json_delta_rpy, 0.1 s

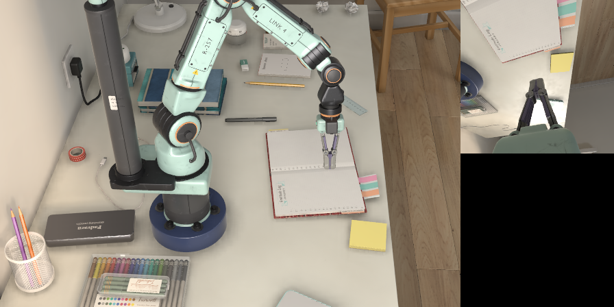R 42 -306 162, -22 -3 -97, 8 -100 1, 0. Camera -1099 -250 1161, 75 10 -65, 9 -99 -5

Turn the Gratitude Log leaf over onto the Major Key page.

{"arm": {"position": {"x": -3.8, "y": 0.5, "z": -19.6}, "rotation": {"roll": -0.1, "pitch": 1.3, "yaw": 0.4}}}
